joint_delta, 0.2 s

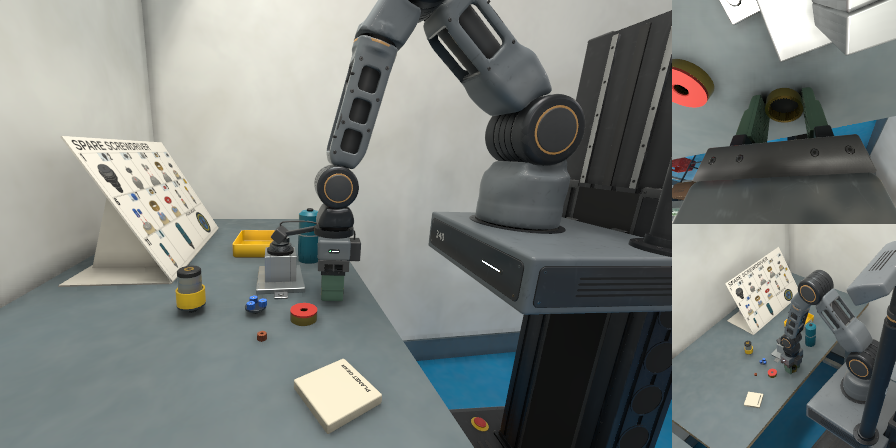R joints -1 41 125 -1 14 7, 405 3 15, -1 0 -100, -9 -100 0, 43. Torso joints 504. Base. Camera 469 522 259, -12 -97 -23, -99 12 4

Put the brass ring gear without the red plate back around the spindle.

R500500500498500502488
